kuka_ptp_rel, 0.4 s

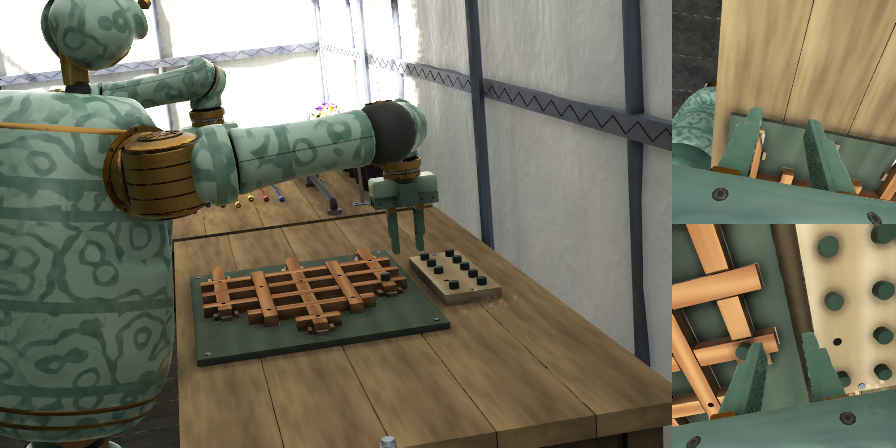R joints 105 23 -99 72 -116 100 -41, 607 -143 71, 0 0 -100, 85 -52 0, 31. L joints 111 55 -90 99 136 -118 -37, 522 303 158, 0 0 -100, 85 -53 0, 37. Torso joints 236. Base. Camera -567 -1386 515, 62 75 -23, 75 -65 -10

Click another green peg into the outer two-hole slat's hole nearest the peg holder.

R: PTP_REL {A1 -1.94, A2 -6.83, A3 -0.99, A4 -18.50, A5 2.02, A6 -0.83, A7 -11.30}
L: PTP_REL {A1 0.03, A2 0.03, A3 0.00, A4 0.08, A5 0.01, A6 -0.01, A7 0.05}
